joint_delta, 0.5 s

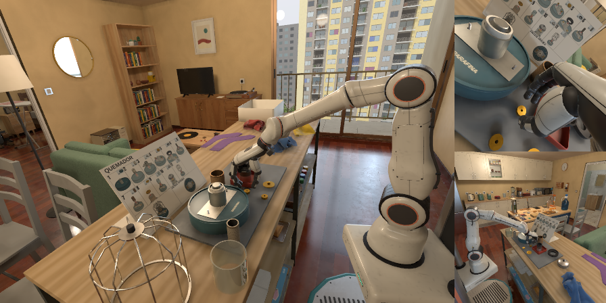R joints 29 2 117 19 33 -52, 571 -203 882, 0 -1 -100, 99 -11 0, 40, tips 21 36 177, 33 97 178, 9 97 178, -14 57 94, -30 56 85. Torso joints 367. Camera 455 656 1426, 20 -89 -40, -98 -18 -8

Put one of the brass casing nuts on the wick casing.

R499510511524478485488t500506500i500494500m500494500r500500500l500500500
